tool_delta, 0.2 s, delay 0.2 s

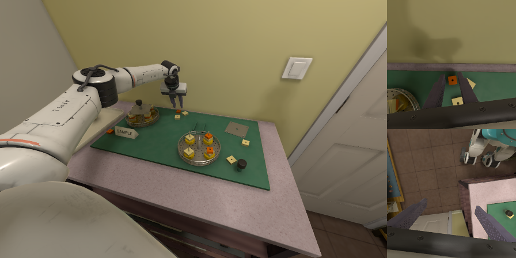R 428 169 39, 0 100 0, -85 0 52, 128. L -94 385 704, 5 90 43, 99 0 -11, 33. Base. Head 32 39. Camera 431, 0 63 78, 100 0 0

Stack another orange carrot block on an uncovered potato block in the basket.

L498500508500500500505 B500500500
